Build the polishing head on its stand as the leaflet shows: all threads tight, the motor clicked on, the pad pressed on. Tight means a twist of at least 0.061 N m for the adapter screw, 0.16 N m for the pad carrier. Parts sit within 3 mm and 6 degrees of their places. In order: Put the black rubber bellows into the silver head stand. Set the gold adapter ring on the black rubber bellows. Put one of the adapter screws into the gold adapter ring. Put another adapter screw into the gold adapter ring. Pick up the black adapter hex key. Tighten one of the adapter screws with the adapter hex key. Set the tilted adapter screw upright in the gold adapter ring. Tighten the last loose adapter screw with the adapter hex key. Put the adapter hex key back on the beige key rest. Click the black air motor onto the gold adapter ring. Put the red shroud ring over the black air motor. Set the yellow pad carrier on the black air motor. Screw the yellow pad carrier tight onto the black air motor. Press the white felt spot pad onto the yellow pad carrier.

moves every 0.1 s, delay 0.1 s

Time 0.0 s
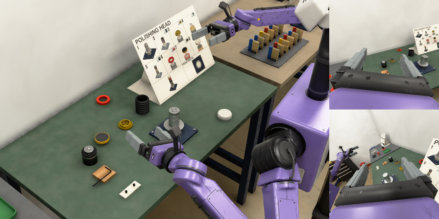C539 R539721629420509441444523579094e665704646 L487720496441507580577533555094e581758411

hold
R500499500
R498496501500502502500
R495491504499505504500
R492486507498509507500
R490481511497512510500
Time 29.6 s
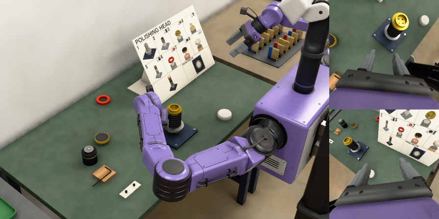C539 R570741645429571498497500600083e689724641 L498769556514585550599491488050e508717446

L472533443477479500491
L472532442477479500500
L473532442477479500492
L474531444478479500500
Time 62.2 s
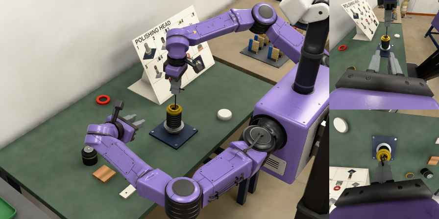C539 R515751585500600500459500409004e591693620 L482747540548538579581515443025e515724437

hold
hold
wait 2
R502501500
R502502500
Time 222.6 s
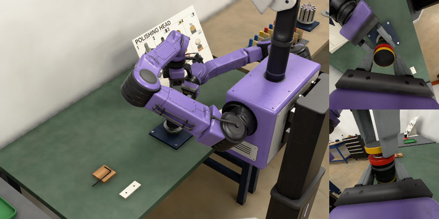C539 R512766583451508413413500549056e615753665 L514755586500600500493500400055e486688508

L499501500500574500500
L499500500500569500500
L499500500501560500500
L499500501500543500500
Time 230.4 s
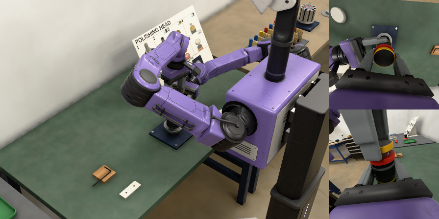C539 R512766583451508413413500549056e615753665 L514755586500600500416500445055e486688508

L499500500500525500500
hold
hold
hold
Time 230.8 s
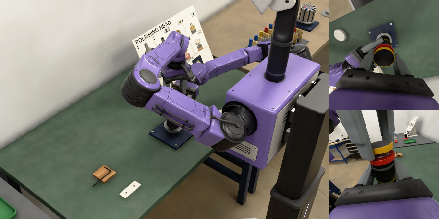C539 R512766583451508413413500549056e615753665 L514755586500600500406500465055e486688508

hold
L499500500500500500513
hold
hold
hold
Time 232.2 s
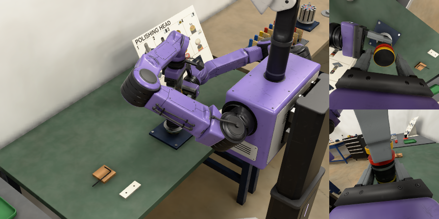C539 R512766583451508413413500549056e616753665 L514755586500600500472500404068e486688508

L500501500501432500500
L500500500501433500500
L500500500500433499500
L500500500500433499500
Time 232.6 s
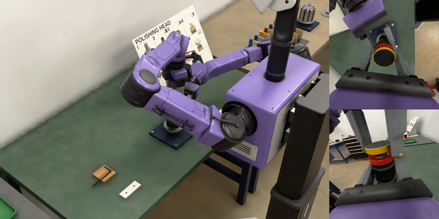C539 R512766583451508413413500549056e616753665 L514755586500600500558501418068e486688508

L500500500500432500500
L499500500500432500500
L499500500500432500500
L499500500500432500500
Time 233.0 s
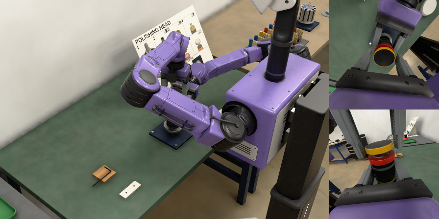C539 R512766583451508413413500549056e616753665 L514755586500600500599500484068e486689508

L500500500500433500500
L500500501500437500500
L500500501500446500500
L500500500500461500484
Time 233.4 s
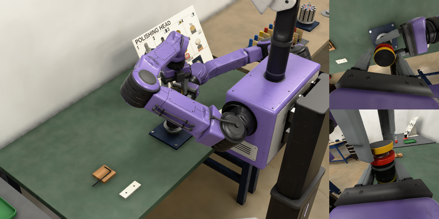C539 R512766583451508413413500549056e616753665 L514755586500600500582500557068e486689508

L500500500500478500500
hold
hold
L500500500500507500500
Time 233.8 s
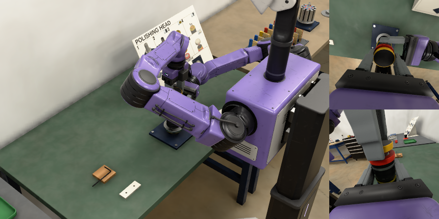C539 R512766583451508413413500549056e616753665 L514755586500600500564500577055e486689508

L500500500500521500496
L500500500500540500500
L499500500500556500500
L499500500500566500500
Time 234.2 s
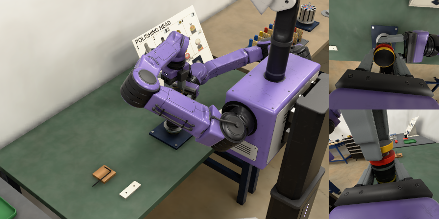C539 R512766583451508413413500549056e616753665 L514755587500600500583500556054e486689508

L499500500500571500500
L499500500500573500500
L499500500500573500500
L499500500500573500500
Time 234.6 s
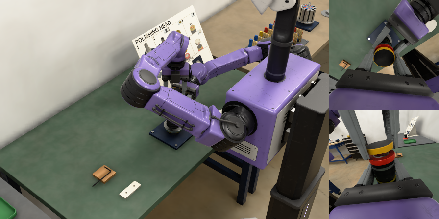C539 R512766583451508413413500549056e615753665 L514755587500600500599500488054e486689508

L499500500500573500500
L499500500500573500500
L499500500500573500500
L499500500500568501500
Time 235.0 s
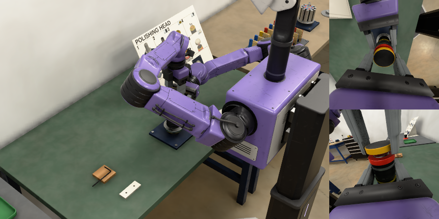C539 R512766583451508413413500549056e615753665 L514755586500600500555500417054e486689508

L499500500500559501500
L499500500500543500500
L499500500500525500500
hold
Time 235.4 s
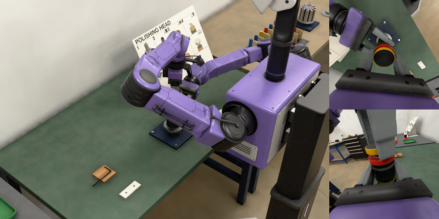C539 R512766584450508414413500550056e616753665 L514755586500600500485500401056e486688508

hold
hold
hold
R500500500500500500500
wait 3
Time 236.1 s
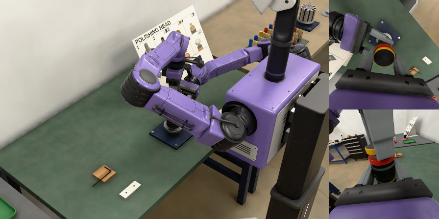C539 R512766584450508414413500550056e616753665 L514755586500600500480500402055e486688508

R500500500500500500525 L499500500500501500523
hold
hold
L500500500
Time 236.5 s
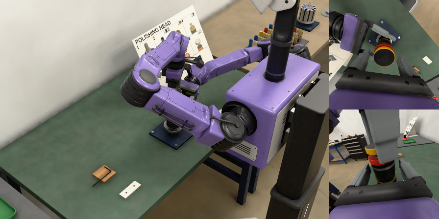C539 R512766584450508414413500550081e616753665 L513755586500600500479500402078e486688508

R502500503 L501499500500497500500
R507499512501499499500 L501496500500490500500
R514497523 L500491500500479500500
R520493535 L500485500500467500500
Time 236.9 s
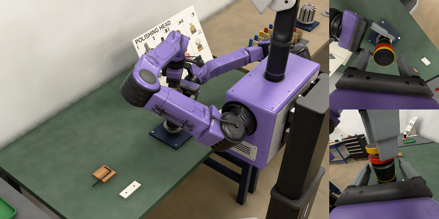C539 R514766587451509414413500550081e619751666 L513754586500600500489500401078e487688508

R522491538 L501481499501455499500
R520491534 L502478497502446496500
R514494524 L502477494504440493500
R507497512 L501478491508438490500
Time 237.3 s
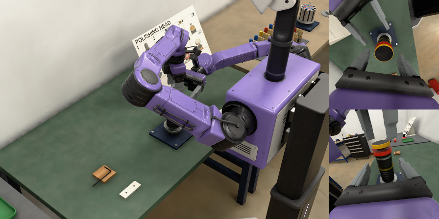C539 R521763599451509414413500550081e628748667 L514747586503600503545501411078e487687504

L501480489513439488500
R500499501 L501484487520441487500
L501488486525446488500
L500491486527453489500
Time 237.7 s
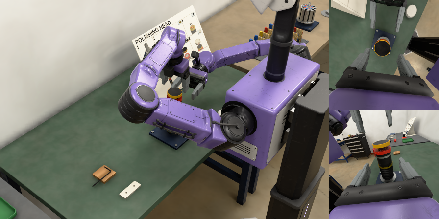C539 R521763600451509413413500549081e629747667 L514742583507597523589504455078e486690493

L499493488524462491500
L499495491519472494500
L500497494512481496500
L500499497506490498500
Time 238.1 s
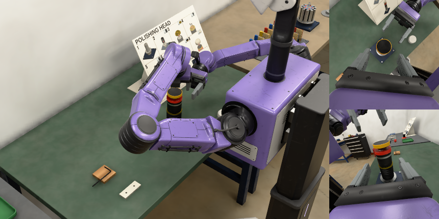C539 R521763600451509413413500549081e629747667 L514739578499586552600501500078e487701471

hold
hold
hold
R505496510501505497500 L510500506501501500500
R510492521504510494500 L522500513502503500500
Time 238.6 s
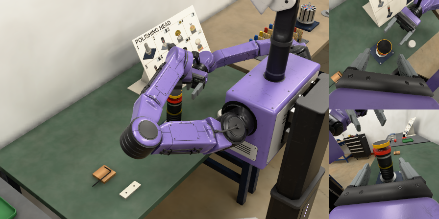C539 R521763600451509413413500549081e629747667 L514739578498585553600500503078e488701470

R517486538507518489500 L538500522503506500500
R523481548509523486500 L550499529503508499500
R526479556510527483500 L557499533504509499500
R528477559511528482500 L559499534504509499500
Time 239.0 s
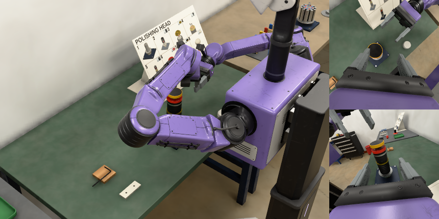C539 R526759610438521424423505564081e641738668 L524739584501583555600500498078e486696478

R528477560511528482500 L559503534505510499500
R529477560511529482500 L558509533505511499500
R529478561511529482500 L555521532506512498500
R530478562511529481500 L549533528506512498500
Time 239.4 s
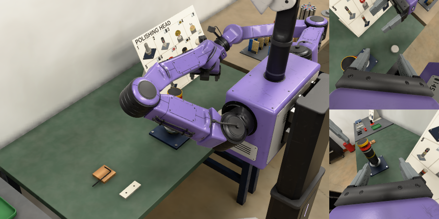C539 R537751633423546455454509588081e664724660 L546741597509580559599500486078e487687504

R530478561511528482500 L539546522506511498500
R529479557510526483500 L529555516506511498500
R524482546508522486500 L520561511505511499500
R518487534506516489500 L516564508505510499503
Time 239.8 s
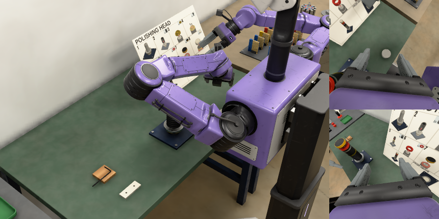C539 R547743653425565486485503599081e671723655 L559756605518576562596499473078e487691520

R510492519504510493500 L512563506505509499500
R504497509 L511560505504508499500
L509549504504507499500
L506536502503506500500
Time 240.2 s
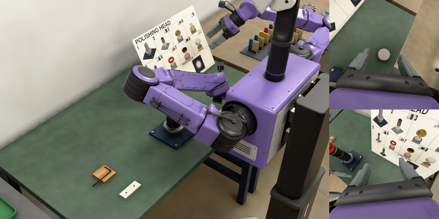C539 R550740660429571498497500600081e671722655 L563775607525573563593500464081e485702529

L503520501
hold
L501503500500500500500
hold
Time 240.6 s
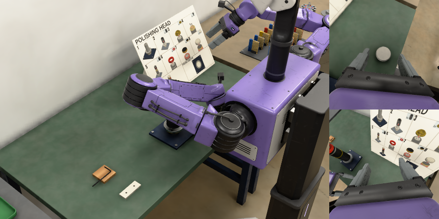C539 R550740660429571498497500600081e670722655 L565784608528572564591501459081e485710532

hold
hold
L502511504
L505523509
